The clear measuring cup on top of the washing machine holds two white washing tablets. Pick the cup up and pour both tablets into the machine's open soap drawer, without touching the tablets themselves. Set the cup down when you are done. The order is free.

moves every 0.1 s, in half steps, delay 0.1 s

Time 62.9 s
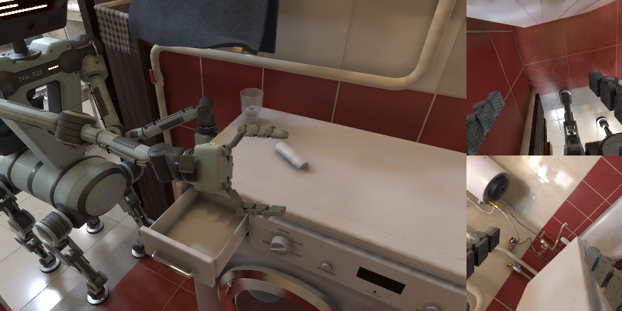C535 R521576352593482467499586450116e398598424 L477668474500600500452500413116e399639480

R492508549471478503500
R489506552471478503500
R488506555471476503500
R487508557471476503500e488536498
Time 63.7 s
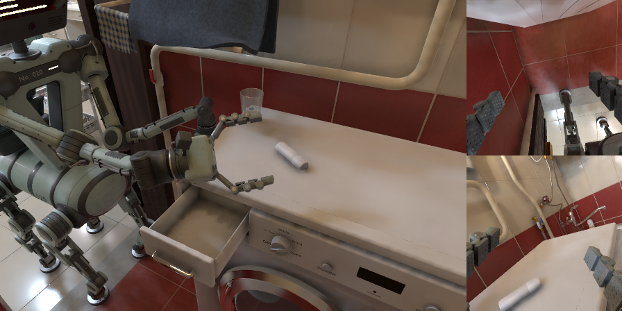C535 R515579377598483509518557420116e393614424 L477668474500600500452500413116e399639480

R476510568473476502500e482532488
R474508569472476501500e482528483
R473508572472474501500e482524483
R474510573472474501500e487518490
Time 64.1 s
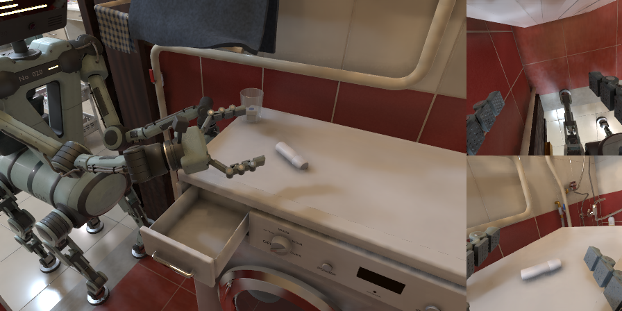C535 R509581393595489530532540414116e388621422 L477668474500600500452500413116e399639480

R473510576472474501500
R474510578474474500500
R474510580474474500500
R473510582474472500500e494508490
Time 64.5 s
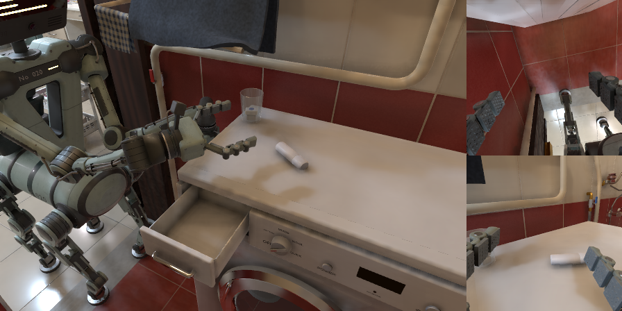C535 R504583409588496547546524415116e387624422 L477668474500600500452500413116e399639480

R473510582474472500500e492506482
R475512582476474499500e496502491
R478510578478474500500
R480510573480476499500
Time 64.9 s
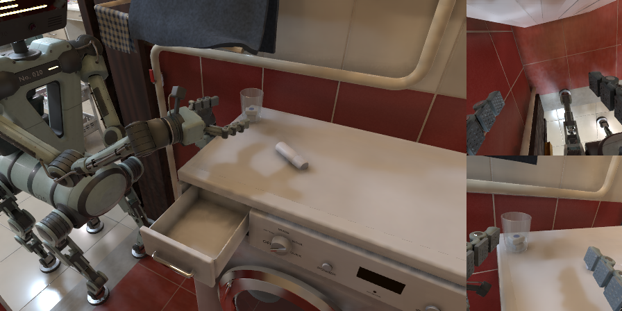C535 R498586428577507563563508422116e385626421 L477668474500600500452500413116e399639480

R486506555485482500500
R491504536489488500500
R496502517
hold
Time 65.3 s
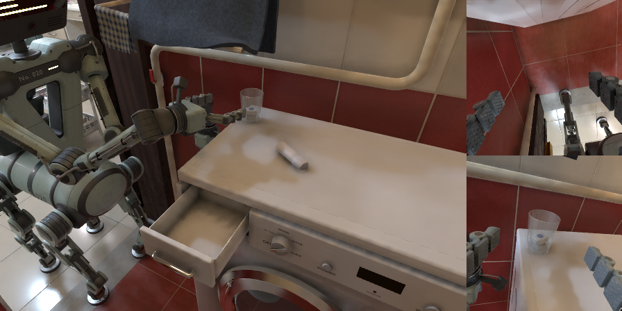C535 R496588439569514571571500430116e386625422 L477668474500600500452500413116e399639480

R500500500500498500500
hold
hold
R507502506
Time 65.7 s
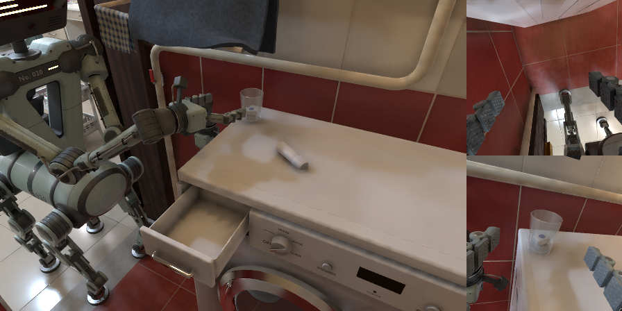C535 R496588439569514571572500431116e387625422 L477668474500600500452500413116e399639480

R519508516
R534514531e506488498
R546516544500500500477e511482500
R550518549e514478507
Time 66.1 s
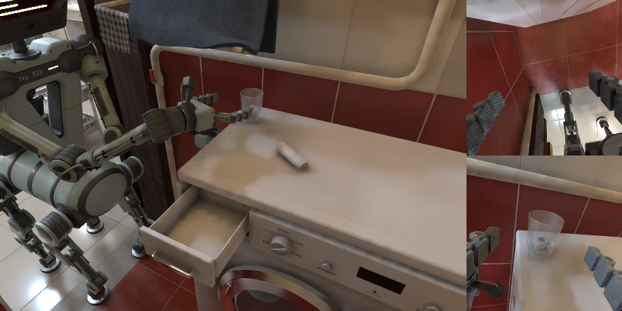C535 R503590445568514572572500431116e388622422 L477668474500600500452500413116e399639480

R551516550500500500460e516472508
R544512545500502500460e516472507
R537508537500502500460e512474504
R526506526500502500464e510480503
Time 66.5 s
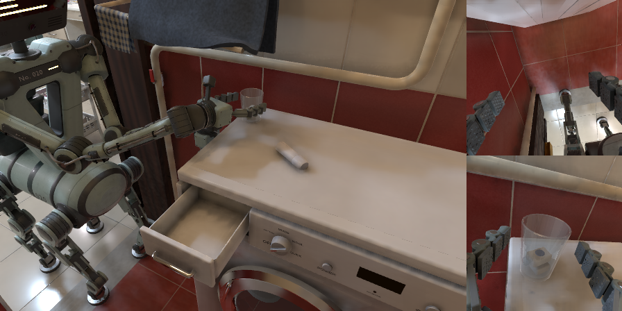C535 R511593454569514571572500431087e391617424 L477668474500600500452500413116e399639480

R518504517e506488504
R508500510
hold
hold
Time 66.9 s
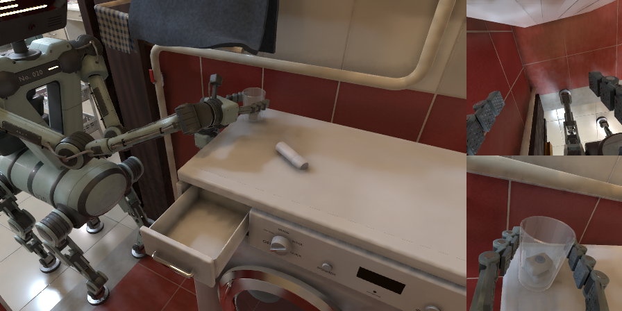C535 R515593458569514571572500430064e393613424 L477668474500600500452500413116e399639480

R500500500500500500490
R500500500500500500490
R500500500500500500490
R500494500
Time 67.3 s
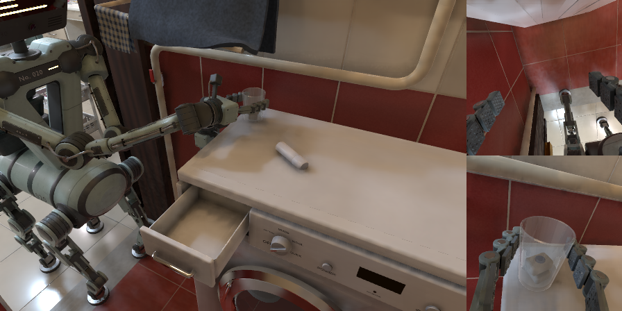C535 R515593458569514571572500430064e393614424 L477668474500600500452500413116e399639480

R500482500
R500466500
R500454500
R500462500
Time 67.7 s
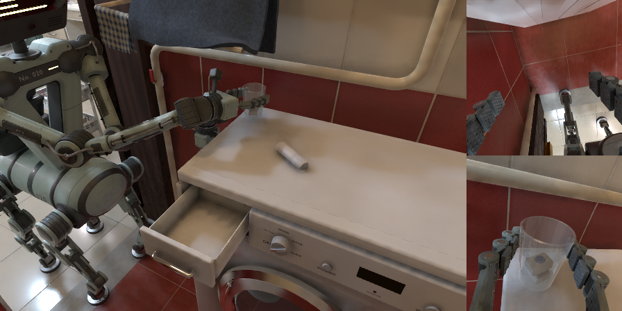C535 R515588458569514571572500430065e394612424 L477668474500600500452500413116e399639480

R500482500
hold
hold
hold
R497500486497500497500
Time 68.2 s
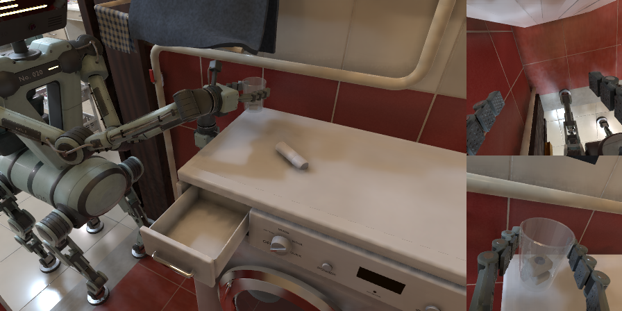C535 R515585458569514571572500430065e395609424 L477668474500600500452500413116e399639480

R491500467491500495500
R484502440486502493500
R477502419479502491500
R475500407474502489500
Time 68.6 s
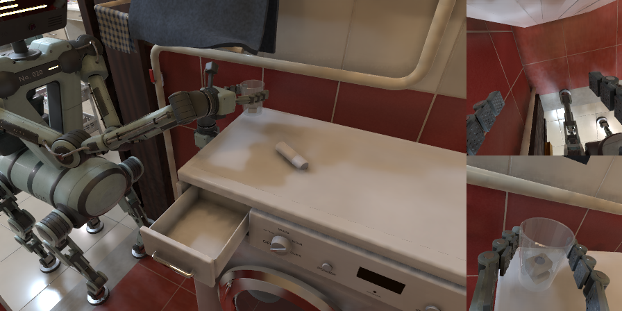C535 R513585450570516569571493430064e393610420 L477668474500600500452500413116e399639480

R473500403473502487500
R473502403474502489500
R474502400472502490500
R475500402469500489500
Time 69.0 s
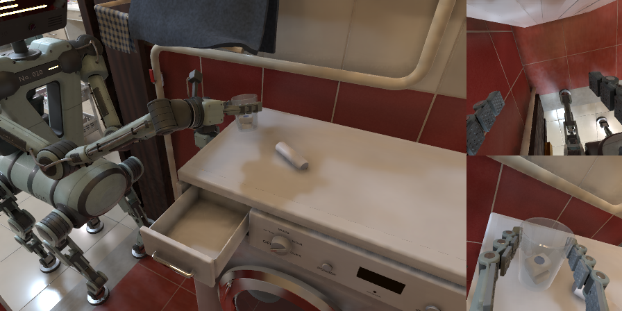C535 R507585429573523564568473432064e389611408 L477668474500600500452500413116e399639480

R473502403469500489500
R472506401470500491500
R474508400468498491500
R475510402466498492500
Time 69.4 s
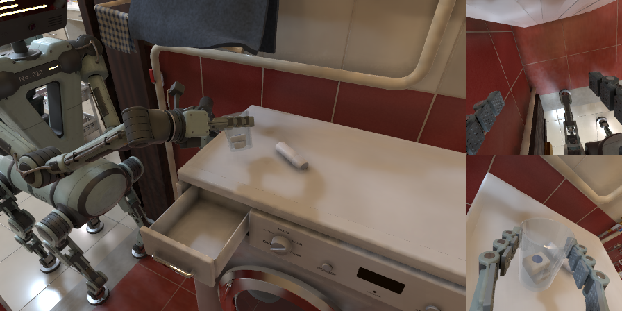C535 R501586407575531558565453441064e384608398 L477668474500600500452500413116e399639480

R474514405466498492500e475478454
R474516405466496492500
R475520407466496492500
R477520412465496493500
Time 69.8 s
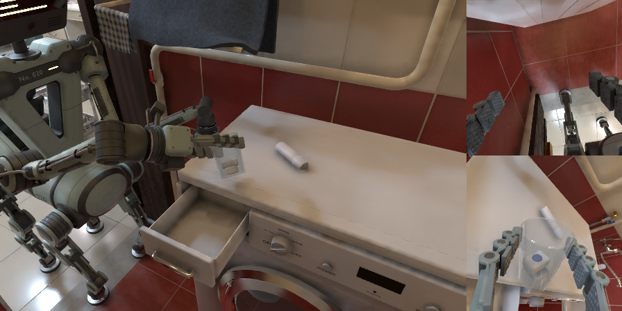C535 R495589386576540550563435457064e379602388 L477668474500600500452500413116e399639480

R477522417465496493500
R480522424465494495500
R482524436465492495500
R490524459466490492500
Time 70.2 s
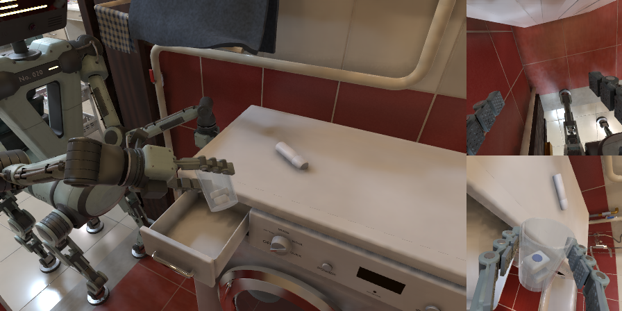C535 R490594367577549542560423478064e376598382 L477668474500600500452500413116e399639480

R495524483468486490500
R498522496471484488500
R499518498473482487500
R499518498473482487500
